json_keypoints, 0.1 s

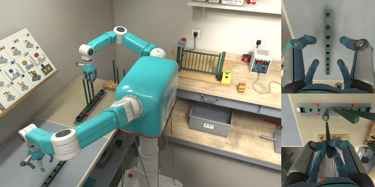R 435 -85 275, 0 0 -100, -71 -70 0, 5, tips 0 -7 123, 10 0 123, 0 11 124, -9 0 122. L 395 506 149, -1 0 -100, 69 72 -1, 68, tips 0 41 123, 41 0 123, 0 -41 123, -41 0 123. Base. Camera -338 1038 1132, 29 -75 -59, -94 -35 -1
{"right": {"points": [434.3, -84.8, 395.3, 443.9, -76.4, 275.3, 425.9, -94.3, 275.3], "thumb": [0.0, -7.3, 123.2], "index": [10.2, 0.0, 123.2], "middle": [0.0, 11.4, 123.9], "ring": [-8.7, 0.0, 122.3]}, "left": {"points": [395.7, 506.4, 268.5, 425.5, 537.8, 148.3, 364.5, 474.5, 148.8], "thumb": [0.0, 40.6, 123.5], "index": [40.5, 0.0, 122.8], "middle": [0.0, -40.7, 122.8], "ring": [-40.5, 0.0, 122.8]}, "base": [0.0, 0.0, 0.000]}

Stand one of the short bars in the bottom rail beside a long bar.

{"right": {"points": [447.5, -52.5, 389.0, 455.5, -45.5, 269.1, 441.2, -59.6, 269.0], "thumb": [0.0, 10.3, 111.9], "index": [-15.1, 0.0, 105.8], "middle": [0.0, -15.9, 104.5], "ring": [13.5, 0.0, 106.2]}, "left": {"points": [395.6, 506.3, 268.7, 425.4, 537.8, 148.5, 364.3, 474.2, 149.0], "thumb": [0.0, 40.7, 122.9], "index": [40.9, 0.0, 122.9], "middle": [0.0, -41.0, 122.9], "ring": [-40.9, 0.0, 122.9]}, "base": [0.1, 0.0, 0.000]}
